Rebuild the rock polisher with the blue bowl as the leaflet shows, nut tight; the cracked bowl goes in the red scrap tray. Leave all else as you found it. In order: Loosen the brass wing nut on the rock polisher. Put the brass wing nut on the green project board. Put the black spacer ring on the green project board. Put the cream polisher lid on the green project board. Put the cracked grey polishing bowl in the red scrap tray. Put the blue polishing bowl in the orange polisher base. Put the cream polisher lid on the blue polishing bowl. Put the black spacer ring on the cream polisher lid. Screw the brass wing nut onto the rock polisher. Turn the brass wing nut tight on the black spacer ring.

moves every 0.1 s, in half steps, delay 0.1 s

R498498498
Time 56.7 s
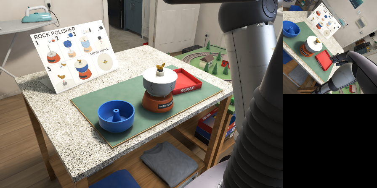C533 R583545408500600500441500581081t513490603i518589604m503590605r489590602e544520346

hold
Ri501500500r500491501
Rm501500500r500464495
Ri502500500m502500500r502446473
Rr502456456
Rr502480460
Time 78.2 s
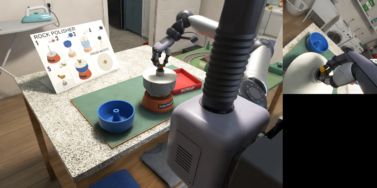C533 R522595454500600500407500462014t513523605i520550606m505549607r491533555e603567426

R500500500t500501500i500494500
Ri500497500m500498499
Rt500506499i499498498m500496498
Rt501509498i499497498m500494498r500500498
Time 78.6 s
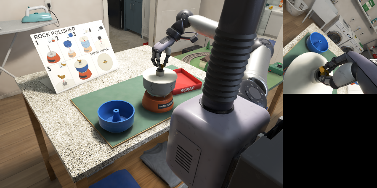C533 R522595454500600500407500462013t513523605i520547606m505550605r491533555e603567427

hold
Ri499495498r500500497
hold
Rt500507498r500500498
Rt500509498m499494498r500500498
Rt500508498r500500498
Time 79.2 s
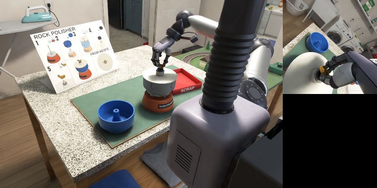C533 R522595454500600500407500462011t513525604i520547605m506549605r491534552e603567426

Rt500509498r500500498
Rt500510497i499494498m500493497r500501498
Rt500511497r500501498
R498494498
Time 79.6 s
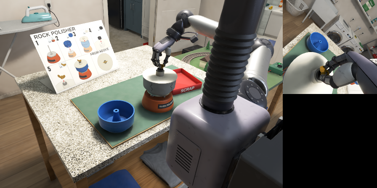C533 R522595454500600500407500462010t513525604i520547605m505549606r491534549e603567426

R498490498r500501499
R498486498r500501499
R498486498t500507498i499496499m500494498r500501499
hold
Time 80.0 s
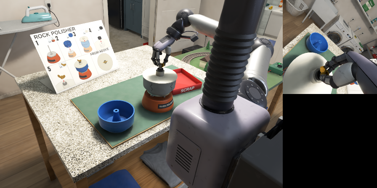C533 R522594454500600500407500462010t513525604i520546605m505549606r491535547e603567427

hold
R500496498
hold
hold
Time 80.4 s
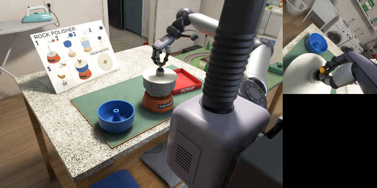C533 R522593454500600500407500462011t513524604i520546605m506549606r491536547e603567427

hold
hold
R495478497
R489462496500504500500
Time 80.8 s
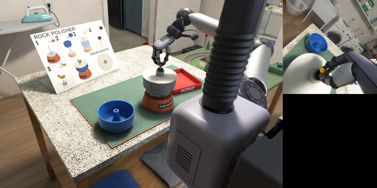C533 R522593454500600500407500462011t513524604i520546605m506549606r491536547e603567427

R469462491500524500500
R450480487500546500500e491490502
R430506483500564500500e493496503
R418528481500574500500
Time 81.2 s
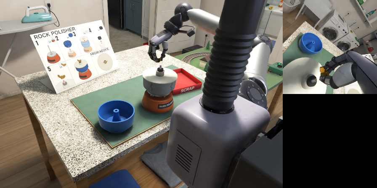C533 R517588453500600500403500477011t513524604i520546605m506549606r491536547e601564427

R414542480500580500500t501510497
R414550480502584502500t501511497m499494497
R413554478502586502500t501512497i498495498
R411560477502586502500
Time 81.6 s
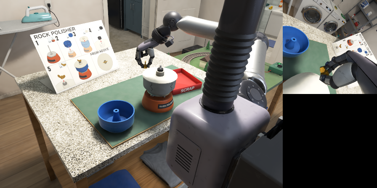C533 R503595450501600500403501522010t513524604i520546605m505549606r491536547e598562428

R409562477502586502500r500501500e408458518
R406564478502586502500e386460517
R406566478502586502500e367466513
R406566478502586502500e350474505
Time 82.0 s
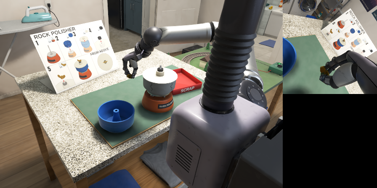C533 R488605447501600499425501566010t513525604i519546605m505549606r491537547e584555431

R408564479502588500500e340482495
R410564479502588500500e333500485
R414566480502584500500e337516476
R417570478502580500500e341534467
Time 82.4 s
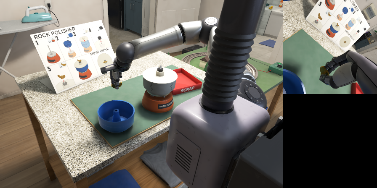C533 R474616444501600499465501594010t513525604i519546605m505549606r491537547e558552431

R415580478502580500500e344554455
R415588478502580500500e346576443
R419588479502576500500e361588434
R433580480502566500500e383590433
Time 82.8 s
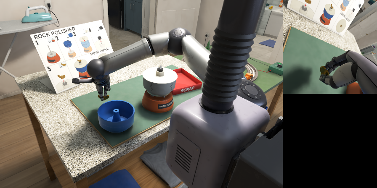C533 R460630442501600499510501599010t513525604i519546605m505549606r491537547e532560425

R454564484502546502500
R476550489
R491530496
hold
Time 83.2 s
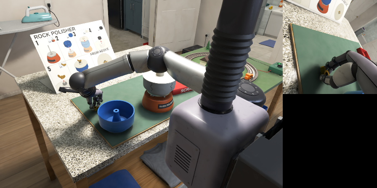C533 R452641439501600499534501594010t513525604i519546605m505549606r491537547e517572416

R500502498502500500500t499508498i500497499m500495498
R500500498
hold
hold
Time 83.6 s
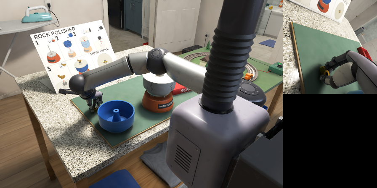C533 R452642439500600500535500594010t513524604i520546605m505549606r491537547e516573415

R500498498t500504499i500499500m500498499
Rt501500500i499500500m500499500
R500496498t500499500i500502500m500501500
R500492498t500497500i500503500m500503500
R500476498t500496500i500504500m500504500
R502454498t500493500i500512500m500510500r500499502
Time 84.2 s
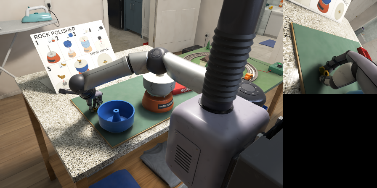C533 R452641439500600500535500594015t513522605i520548606m505551606r491537547e516573415

R514428501500496500500t500486500i500515500m500517500r500499504
R529410506500492500500t500489500i500517500m500515499r500499504e543440527
R553410511500478500500t500494500m500509499r500499505
R578420516500466500500t500499500r500499504
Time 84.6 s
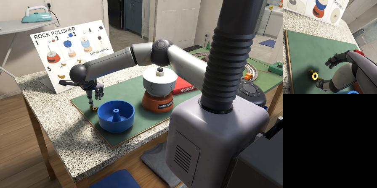C533 R454630440500600500532500595044t513510605i520565606m505567606r491535551e519567417

R598430519500456500500r500499504
R610434519500452500500e646438555
R615434518498452500500e656450545
R615434518498450500500e662464534
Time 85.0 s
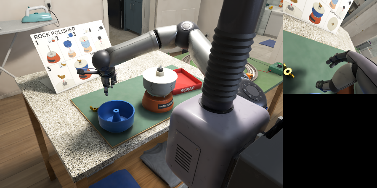C533 R470618444500600501508499600046t513510605i520569606m505569605r491534555e538554426

R614434520498450498500e665476522
R612434520500450498500e667490511
R608438519500452500500
R603442518500452500500
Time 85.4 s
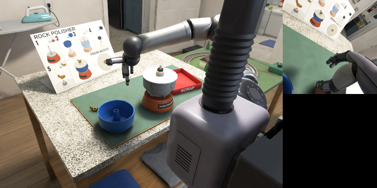C533 R489607447500600500480500598046t513510605i520569606m505569605r491534555e565549430

R607444518500452500500
R612444522500454498500
R610448521500454498500
R602454519500458498500
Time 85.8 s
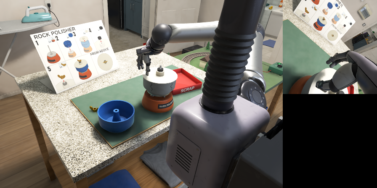C533 R507598451500600500455500589046t513510605i520569606m505569605r491534555e591554428

R581464515500464500500
R559472510500474500500
R534484505500484498500
R516492501500492498500
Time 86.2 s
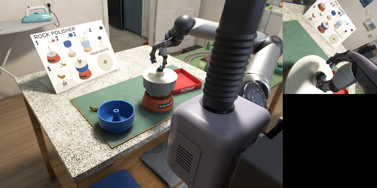C533 R520592453499600500438499579046t513510605i520569606m505569605r491534555e607563422

hold
R500498500
hold
hold
R498514500t500505500i500495500m500495500
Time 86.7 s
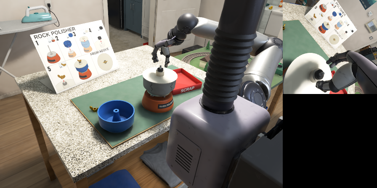C533 R522592454500600500436500577046t513510605i520569606m505569605r491534555e609565421

R498528502
R500536502t500505500i500495500m500495500
R500534502t500504500i500494500m500495500
R500524500t500505500i500494500m500495500
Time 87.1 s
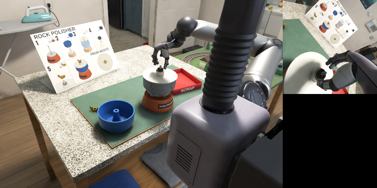C533 R522595454500600500436500577037t513514605i520564606m505564605r491534555e609566422

Ri500494500m500495500
R498504498t500505500i500494500m500495500
Rt500505500i500494500m500495500
Rt500505500i500493500m500495500
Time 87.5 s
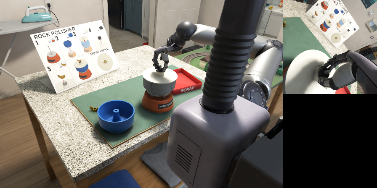C533 R522598454500600500436500577026t513519605i520557606m505558605r491534555e610567421

Rt500501500i500498500m500495500
Rt500504499i499497499m500499499
Rt500509498i499495498m500498499r500500499
Rt501513497i499493498m500496498r500500497
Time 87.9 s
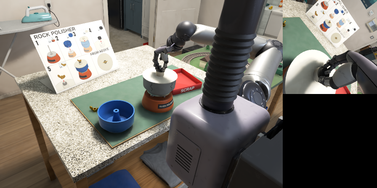C533 R522599454500600500436500577021t513521605i520554606m505555605r491534555e610567421

Ri499493498m500495498
Rt501513497i499492498m500494498
Rt501512497r500500498
R498488500r500500498
R498468500r500500498
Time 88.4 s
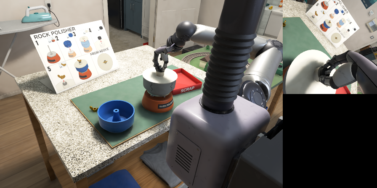C533 R522599454500600500436500577019t513522605i521553606m505555605r491534552e610567421

R498442498
R496418497r500500498
R478428497e474466509
R445464501
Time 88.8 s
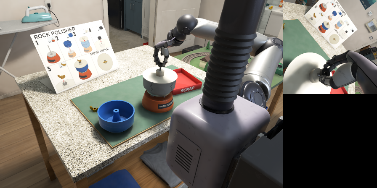C533 R522591454500600500436500577019t513522605i521553606m505555605r491534550e609564421

R414512500r500501498
R395546502
R389566501
R387576501
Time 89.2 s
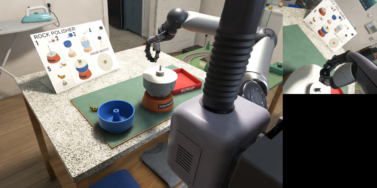C533 R511589455501600500436500577019t513522605i521553606m505555605r491535548e599557425

R390580499
R388580499e394498529
R388582499
R388582499
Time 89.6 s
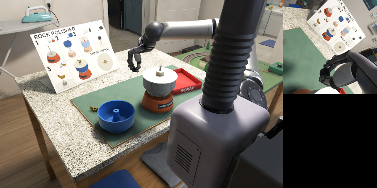C533 R493602455501600500436501577019t513522605i521553606m505555605r491535547e583553430

R389580501
R389580501
R390580499
R390580499e382546496
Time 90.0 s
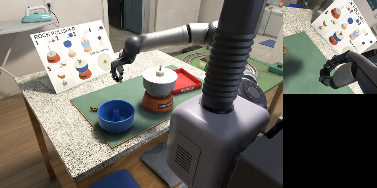C533 R474615456501600500436501577019t513522605i521553606m505555605r491535547e563556433

R390580499e384554488
R388580499e386566480
R394576500
R404570500
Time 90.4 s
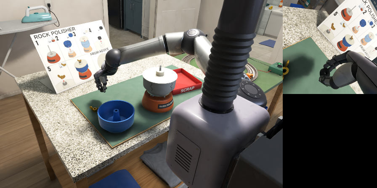C533 R456628456501600500436501577019t513522605i521553606m505555605r491535547e544564432

R426560501
R453550498
R478536499t502512497r500501499
hold
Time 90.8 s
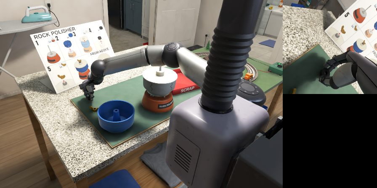C533 R443639457501600500436501577019t513522605i521553606m505555605r491535547e529573426

hold
hold
hold
hold
